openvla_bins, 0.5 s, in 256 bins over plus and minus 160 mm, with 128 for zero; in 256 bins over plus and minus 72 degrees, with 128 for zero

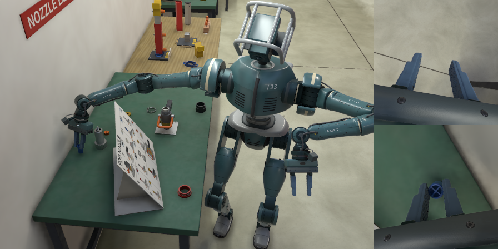R -503 97 1665, -16 94 29, -89 -26 36, 22. L 421 248 1303, 1 100 -5, -100 1 2, 44. Base. Camera 1114, -1 -80 -59

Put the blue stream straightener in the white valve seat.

144 77 76 128 128 128 0 128 128 128 128 128 128 102 128 128 128
